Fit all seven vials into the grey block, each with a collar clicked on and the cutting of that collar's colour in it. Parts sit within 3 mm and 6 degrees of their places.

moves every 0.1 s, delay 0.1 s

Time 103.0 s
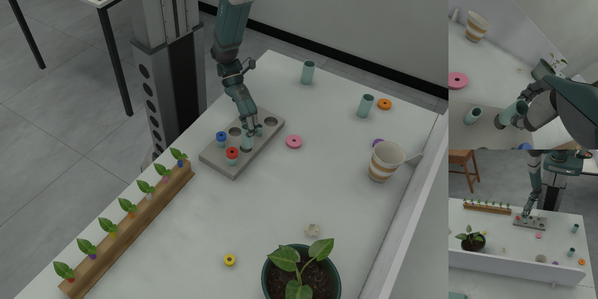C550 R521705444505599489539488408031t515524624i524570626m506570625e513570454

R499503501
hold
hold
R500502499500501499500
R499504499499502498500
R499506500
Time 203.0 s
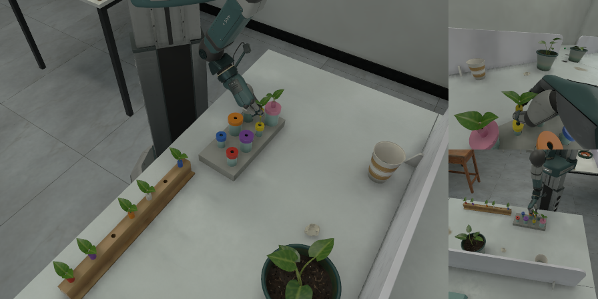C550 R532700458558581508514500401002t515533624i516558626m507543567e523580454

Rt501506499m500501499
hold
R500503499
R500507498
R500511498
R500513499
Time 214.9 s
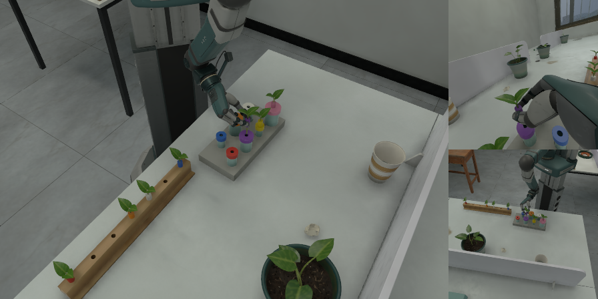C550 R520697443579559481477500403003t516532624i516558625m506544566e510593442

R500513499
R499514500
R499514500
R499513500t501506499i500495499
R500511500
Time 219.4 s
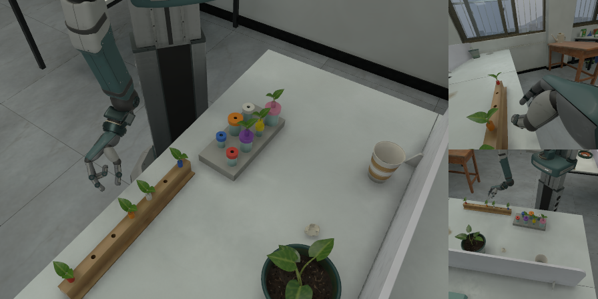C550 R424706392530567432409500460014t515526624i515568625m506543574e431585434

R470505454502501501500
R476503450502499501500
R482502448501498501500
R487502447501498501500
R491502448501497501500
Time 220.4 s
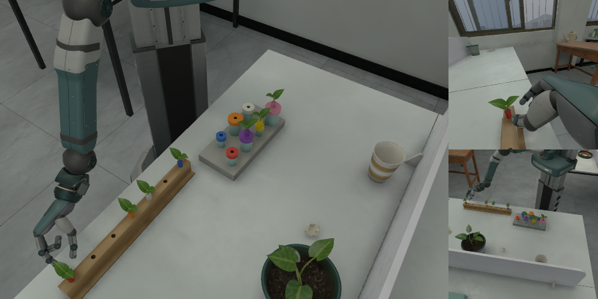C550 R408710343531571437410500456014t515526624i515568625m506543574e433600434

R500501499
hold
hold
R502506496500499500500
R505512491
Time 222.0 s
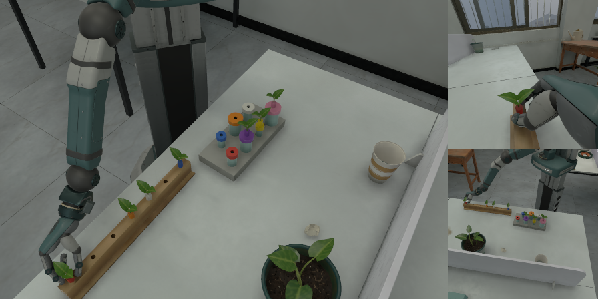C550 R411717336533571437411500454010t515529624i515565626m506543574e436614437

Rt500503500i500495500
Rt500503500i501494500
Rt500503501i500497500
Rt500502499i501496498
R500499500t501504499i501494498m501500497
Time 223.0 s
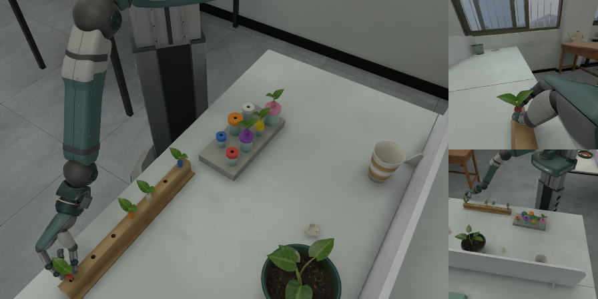C550 R411711336533571437411500454004t516532625i516558626m507543571e435605435

R511477508500499500500t500506498m500500497
R524484516500497500500
R536489525500495500500
R544494530500494500500
R547496531500494500500
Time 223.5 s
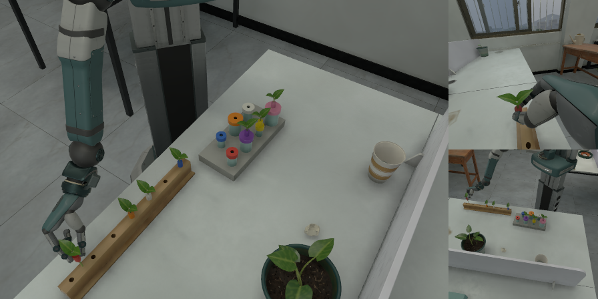C550 R420700343535571438413500450003t515532624i516557626m507543567e437588432

R549498531500493500500
R549498531500493500500
R549499532501493499500
R548498532501492499500
R547498533500492500500
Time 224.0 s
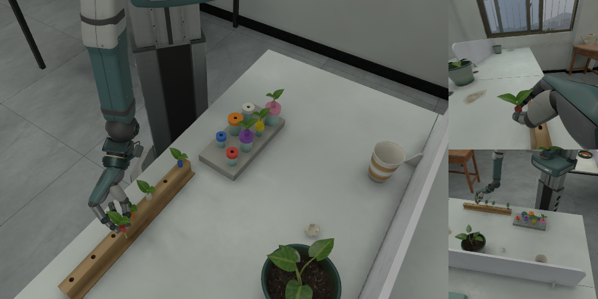C550 R444698360542571443420500440003t515532624i516557626m507543567e447578430

R546498535500492500500
R545499536500492500500
R544498537500492500500
R542498538500491499500
R541498540500491499500
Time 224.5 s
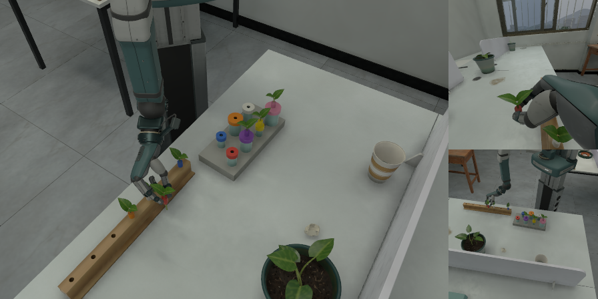C550 R467697380550571450429500429003t515532624i516557626m507543567e460574429

R539498541500491500500
R538498542500490500500
R538499542500490500500
R538499543500489499500t502506499m500501500
R537498544500488499500
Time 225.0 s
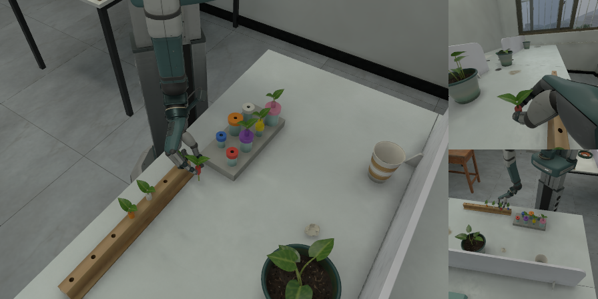C550 R487696402557571459442500418003t515532624i516557626m507543567e474575430

R536499543500488500500
R534500540500488500500
R531502536500489499500
R524504526500491499500
R516505517500494500500
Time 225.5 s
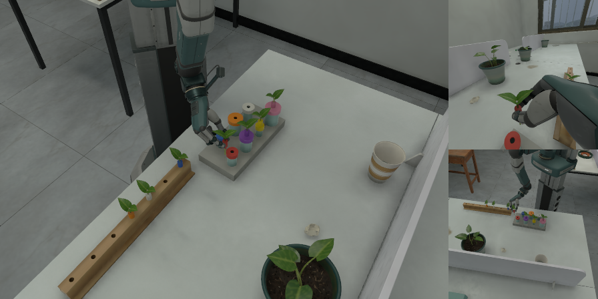C550 R505696424565571472461500408003t516532625i516557626m507544566e492580433

R509503508500497500500
hold
hold
hold
R499504499
R498509499
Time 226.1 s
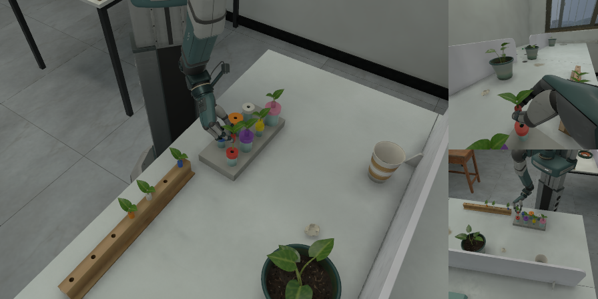C550 R509697429566571476466500406003t516532625i516557626m507544566e496582435

R498512499
R499513499
R499514500
R499514500
R500513500
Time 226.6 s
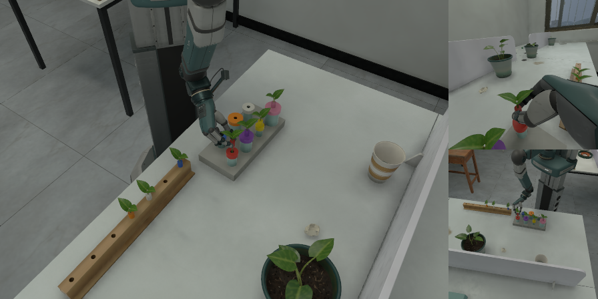C550 R509703428566571476466500406003t516532625i516557626m507544566e496588435

R500512500
R500510500
R499508500
R499505500
hold
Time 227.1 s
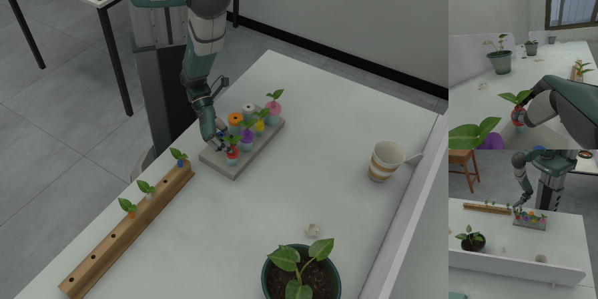C550 R509709428566571476466500406003t516532625i516557626m507544566e496594435

Rt499506498
hold
Rt499504499i500496499
Rt500501500i500499500
Rt500499500i500501500
Rt501497500i500503500
Rt500495500i499505500
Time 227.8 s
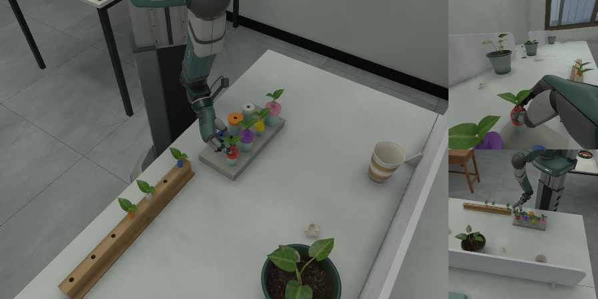C550 R509710428566571475466500406005t516531625i516558626m507544566e496595435

Rt499492500i499510499m500499503
Rt499496500i499507499m500498504
Rt499500500m500499504
R499499500i500501500m500499503
R495494503500501500500
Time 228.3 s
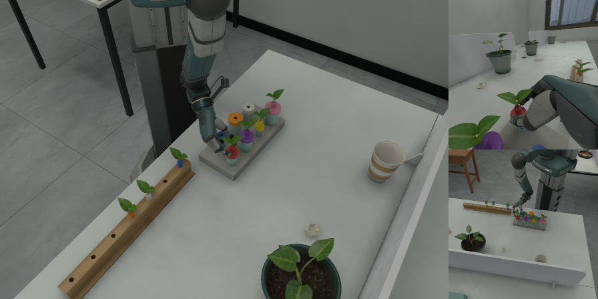C550 R509710428566571476466500406015t516525625i515567625m507543570e496595435

R490488507500502500500m500500502
R485484509500504499500
R479482509500506499500t500499500i500501500m499501502
R469483507500509500500
R459484503500513500500
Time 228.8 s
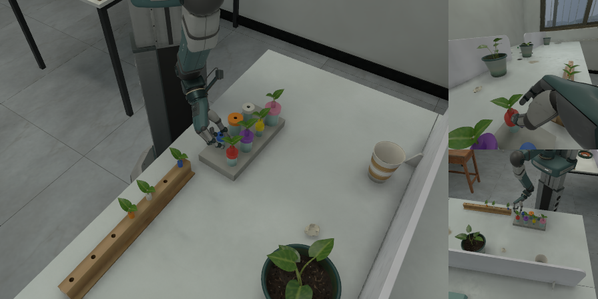C550 R502703432565571472460500408013t516527625i515567625m507543573e492591433

R452485499500516500500
R450487496500517500500
R449494493500518500500
R450503491500517500500
R457513492500515501500
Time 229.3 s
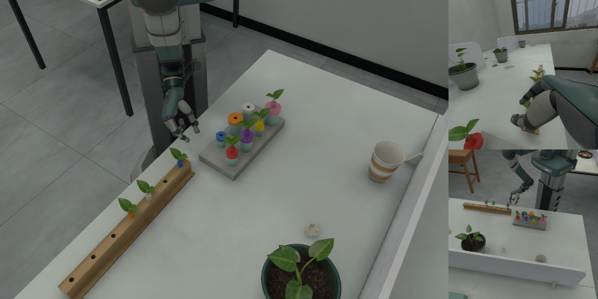C550 R478697430555571455436500423015t515526625i515568625m506543574e468588428

R467519495500511501500
R483523499
R496524501
R504520499500499500500
R506514496500498500500
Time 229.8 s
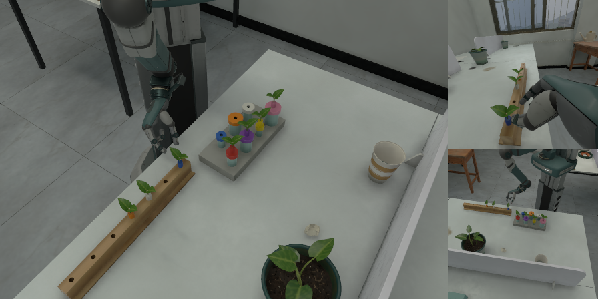C550 R464707428547571447425500434015t515526625i515568626m506543574e455597429

R504508496
hold
hold
hold
R504506496500498500500
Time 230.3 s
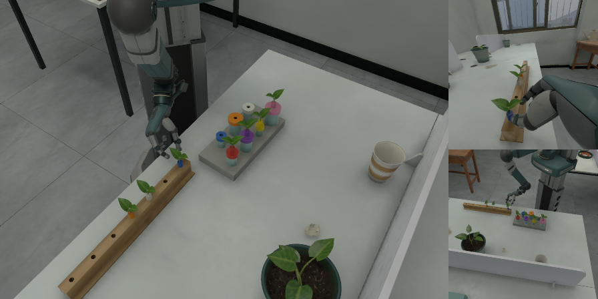C550 R466711427548571448426500432015t515526625i515568626m506543574e456600429

R508512493500497500500
R509512492500497500500
R508510492500497500500
R506508494
R505507495500498500500
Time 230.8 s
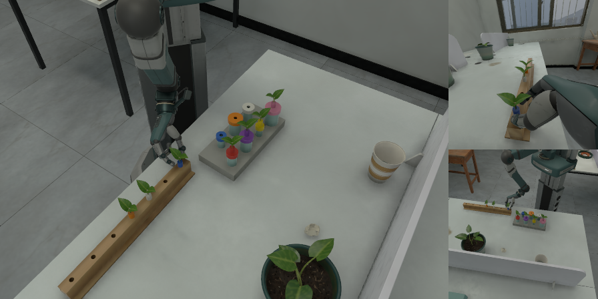C550 R469716423550571450430500429015t515526625i515568626m506543574e460603429

hold
R501501499
hold
Rt500506500i500495500
hold
Rt500506500i500495500
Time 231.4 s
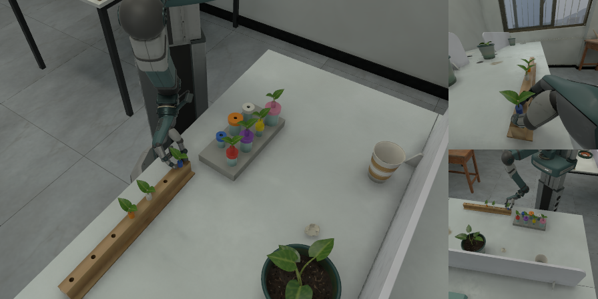C550 R470717422551571451431500428012t515528625i516566626m506543574e461604430

Rt500505500i500494500
Rt499505500i500494500
Rt499505500i500494500
Rt500503499i500497499
Rt501505498i501494498m500500498
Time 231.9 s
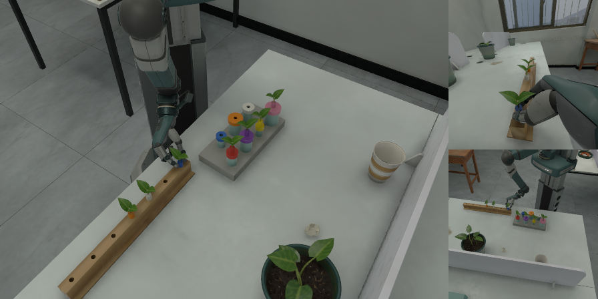C550 R470717422551571451431500428004t515533625i515561626m506543574e461604430

R500496500m500500497
R500487500t500508498i501492498
R500478500m500500497
R500473500
R502472502t501508498m500500497
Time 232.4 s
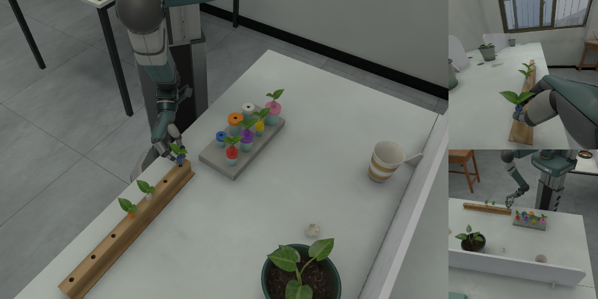C550 R470711422551571451431500428002t515534625i516559626m506544570e461599429

R507473505500498500500
R517478512500494500500m500500497
R529484522500490500500
R539489530500486500500
R543493533500484499500
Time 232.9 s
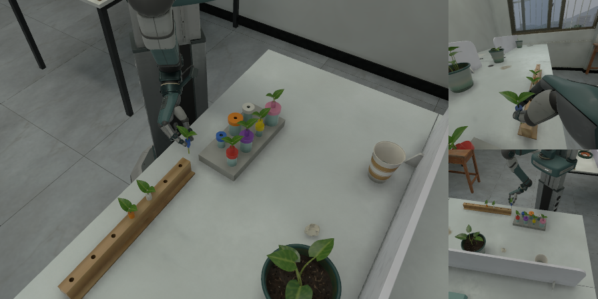C550 R479699429555571457438500421002t515534625i516559626m506544567e468589428

R543495532500483499500
R540497530500483499500
R532500524500486500500
R522504516500490500500
R513504509500494499500
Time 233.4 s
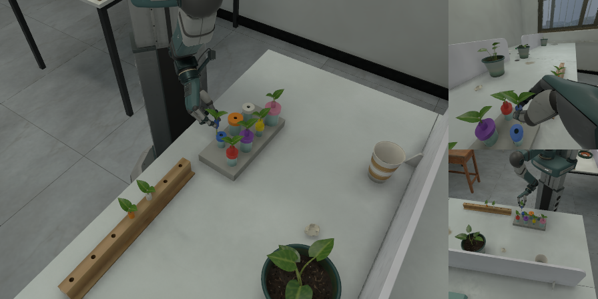C550 R499697445565571474462500407002t515535625i516559626m506544567e491593433

hold
hold
hold
R500504501
R501508501500499500500
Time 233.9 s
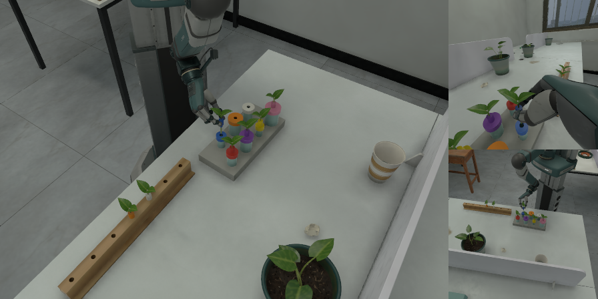C550 R501698446566571476465500406002t515535625i516559626m506544567e496595435

R501512501
R500513500
R499514500
R499514500
R500513500
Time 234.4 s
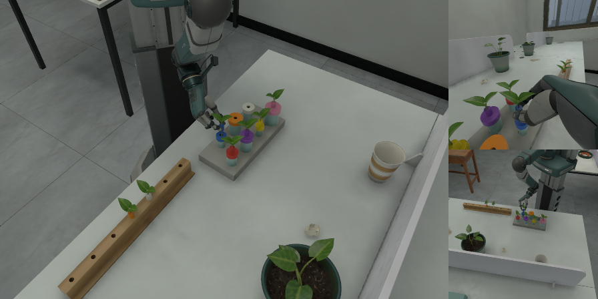C550 R501705447566571476466500406002t515535625i516559626m506544567e496600436

R500512500
R500510500
R499508500
R499505500
hold
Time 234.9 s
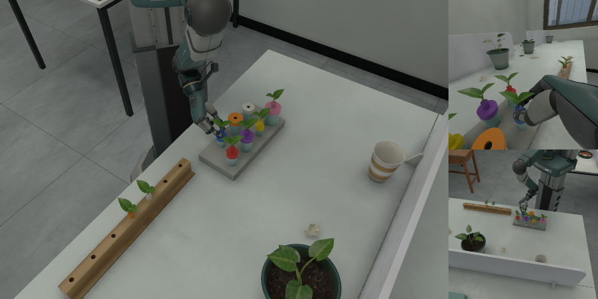C550 R501710447566571476466500406002t515535625i516559626m506544567e496606437

hold
Rt501505499i501495499
Rt500502500i500498500
Rt500499500i500501500
Rt500497500i500503500
Rt500495499i500505499
